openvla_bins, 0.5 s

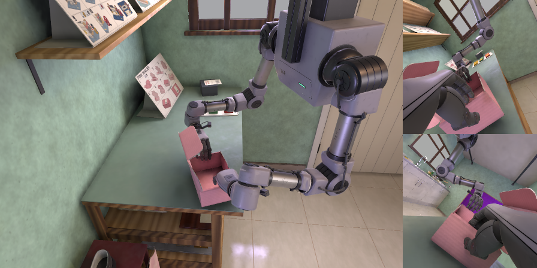R 25 105 1205, 19 98 -1, 19 -5 -98, 12, tips 16 42 121, 22 69 125, 5 68 126, -13 68 123, -34 74 109. L 104 201 988, -7 55 83, 26 82 -51, 29, tips 15 -24 125, 23 -70 125, 5 -66 124, -13 -70 122, -33 -71 109. Base. Camera 1653, -4 -81 -58

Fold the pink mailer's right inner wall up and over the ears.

127 128 129 153 123 133 75 128 118 130 129 135 129 128 133 128 128 133 128 127 133 128 128 128 128 128 128 128 70 128 128 128 128 128 128 128 125 129 128 128 128 128 128 128 128 128 128
